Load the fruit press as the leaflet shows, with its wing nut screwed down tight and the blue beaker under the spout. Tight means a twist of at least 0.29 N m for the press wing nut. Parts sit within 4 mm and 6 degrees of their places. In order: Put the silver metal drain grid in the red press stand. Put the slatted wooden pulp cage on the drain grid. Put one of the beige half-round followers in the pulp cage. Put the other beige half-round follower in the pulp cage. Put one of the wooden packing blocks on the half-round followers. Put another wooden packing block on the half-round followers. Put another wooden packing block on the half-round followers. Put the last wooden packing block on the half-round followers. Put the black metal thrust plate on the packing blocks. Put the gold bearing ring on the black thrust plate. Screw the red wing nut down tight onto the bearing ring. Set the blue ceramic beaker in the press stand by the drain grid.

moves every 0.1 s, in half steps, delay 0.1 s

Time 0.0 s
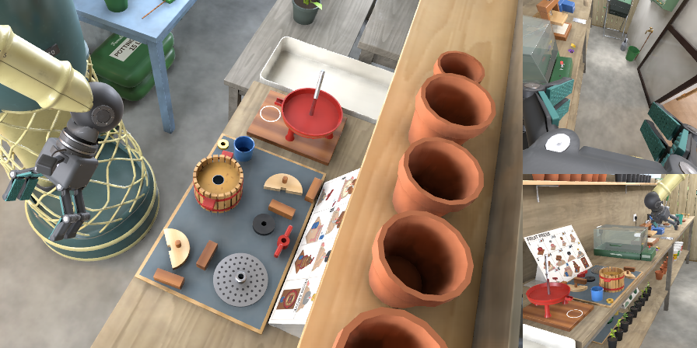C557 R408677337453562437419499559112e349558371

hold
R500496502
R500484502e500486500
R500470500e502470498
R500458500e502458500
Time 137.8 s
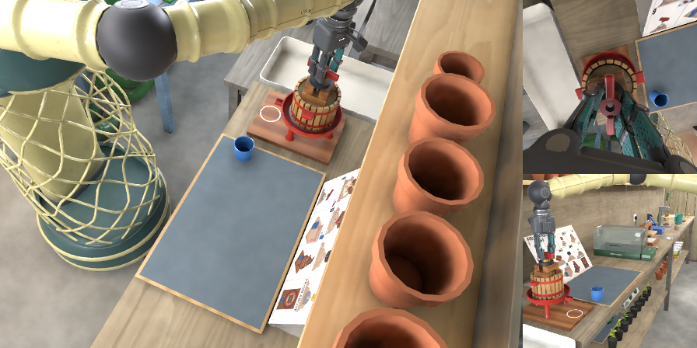C557 R548687454500600500419500442029e457608378

hold
hold
R502500500500540500500e500496502
R502500500500582500500
R502500500500596500500e500482508
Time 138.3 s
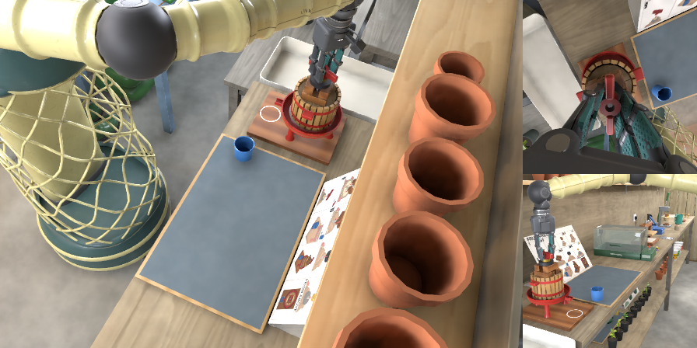C557 R548687454499600500408500460028e457608379

R500500500498592500500
R500500500498570500500e500484508
R500500500498546500500
R500500500500536500500
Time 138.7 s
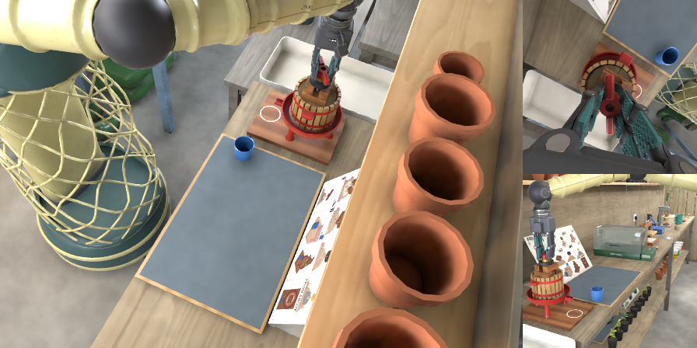C557 R548687454500600500402500519028e457604380

R500500502500536500500
R500500502500536500500e500494504
R500500502500534500500
R500500500500534500500
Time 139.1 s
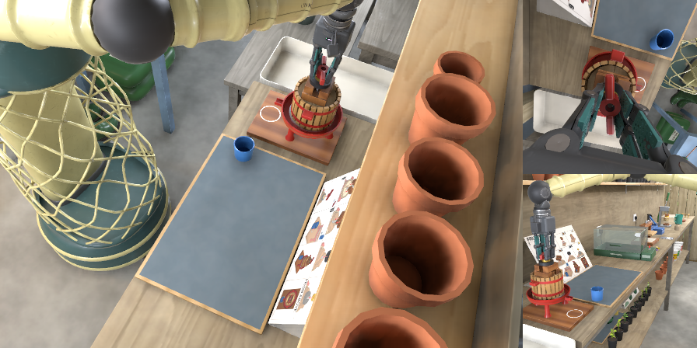C557 R548687454500600501410500543028e457602381

R500500502500534502500
R500500502500524502500
hold
hold
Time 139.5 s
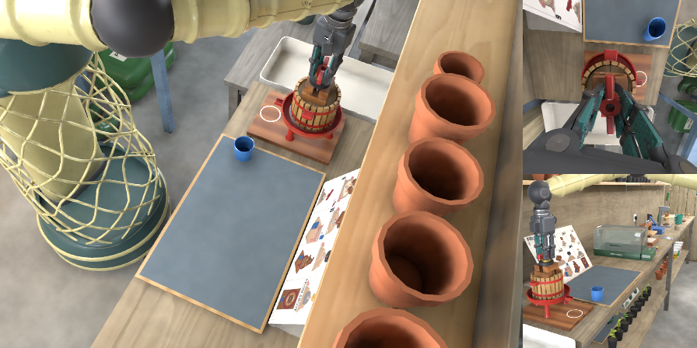C557 R548687454500600501418499558028e457600382

hold
hold
R500500502498512500500e500502500
R500500502498518500500
R500500502500516500500
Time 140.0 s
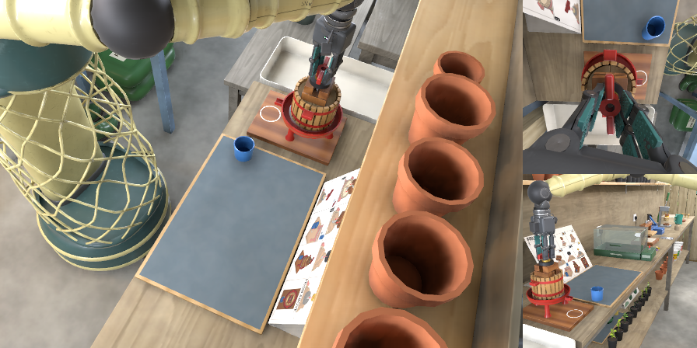C557 R548687454500600500421500561028e457600382

hold
hold
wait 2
R500500502500506500540
R500500502500506500540
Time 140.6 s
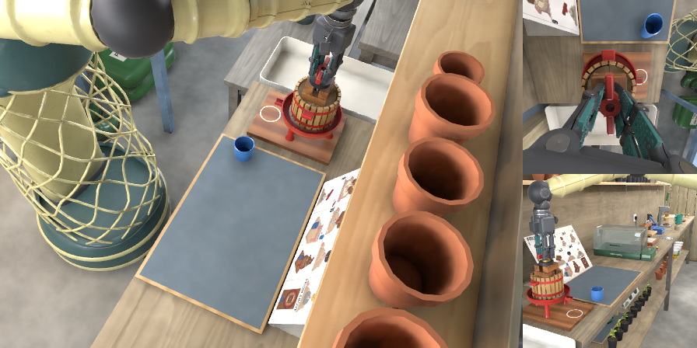C557 R548687454500600500423500563028e457600382

R500500500500504500540
R500500500500502500527
hold
hold
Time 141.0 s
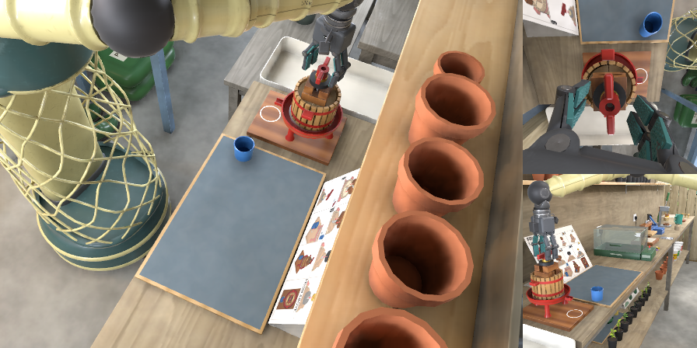C557 R548687454500600500424500565075e457600382

hold
hold
R498482498500498502500
R492464496498494502500
R478450489492478506500
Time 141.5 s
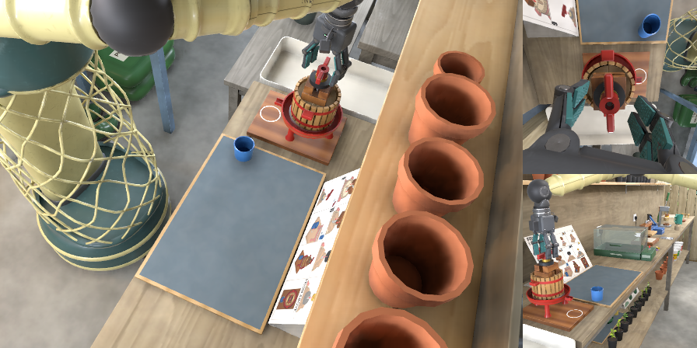C557 R548685454499600500423499564075e457599382

R461446481486460509500e488464498
R451456474480448511500e484464493
R445472468476440511500e484462493
R443484468474438509500e482458493
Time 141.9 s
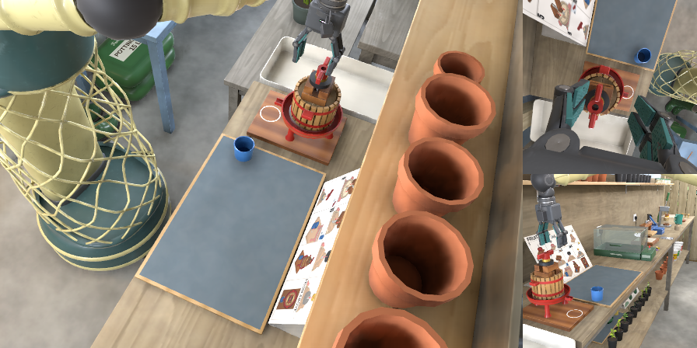C557 R539675449495599487407500537075e454591381

R441490468472438507500e478456491
R441500470470438503500e476456489
R443508468472438499500e475456485
R445522468474440497500e475462483
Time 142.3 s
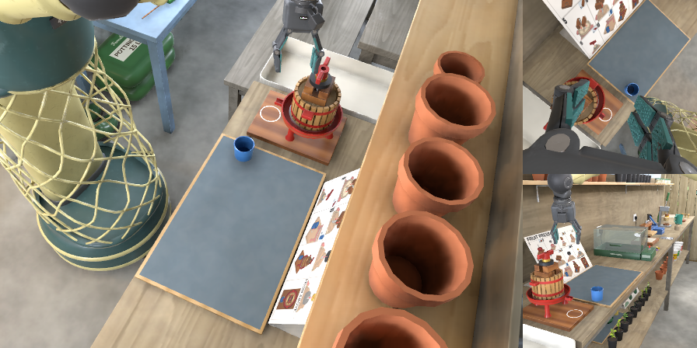C557 R527674442504594466401500490075e449582379

R449536472474442493500e477470483
R451550474476444491500e481478483
R453562476478448489500e487488485
R459570478482452489500e494498488
